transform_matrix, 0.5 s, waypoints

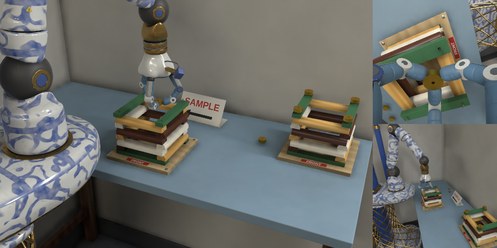R 349 -122 979, 0 0 -100, -76 65 0, 20, tips 0 -19 132, 14 8 132, -16 9 132. Base. Camera -430 -826 1463, 70 55 -46, 61 -79 0
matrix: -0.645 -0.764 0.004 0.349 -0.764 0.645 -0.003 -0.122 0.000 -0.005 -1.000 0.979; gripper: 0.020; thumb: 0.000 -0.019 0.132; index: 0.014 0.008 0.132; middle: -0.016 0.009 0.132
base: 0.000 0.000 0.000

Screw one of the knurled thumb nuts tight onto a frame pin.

matrix: -0.632 -0.775 -0.004 0.342 -0.775 0.632 0.002 -0.118 0.001 0.004 -1.000 0.976; gripper: 0.005; thumb: 0.000 -0.018 0.131; index: 0.011 0.008 0.130; middle: -0.013 0.008 0.130
